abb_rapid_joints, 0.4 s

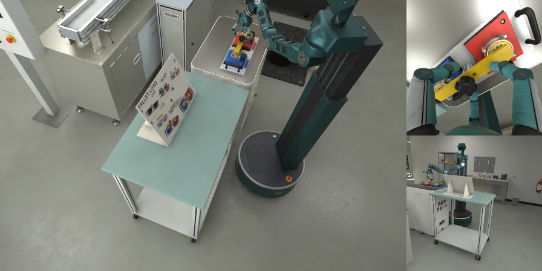R joints 80 58 61 38 -102 120, 241 -557 981, -1 -1 -100, -99 11 0, 69, tips 0 -41 152, 36 21 152, -40 23 152. Torso joints 636. Base. Camera 779 947 2128, -12 -54 -83, -99 14 5
MoveAbsJ [80.0,57.7,60.9,38.4,-101.6,119.9], vmax, fine, tool0;
g_MoveTo 69.1;
Set_thumb [0.0,-40.9,152.2];
Set_index [36.1,20.8,152.2];
Set_middle [-39.8,23.0,152.5];
Set_torso [635.8];
Set_base [0.0,0.0,0.0];

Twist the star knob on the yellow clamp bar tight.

MoveAbsJ [77.6,58.0,59.3,39.5,-101.1,119.0], vmax, fine, tool0;
g_MoveTo 69.3;
Set_thumb [0.0,-40.7,152.1];
Set_index [36.8,21.6,151.9];
Set_middle [-39.0,22.8,153.1];
Set_base [0.5,0.0,0.2];
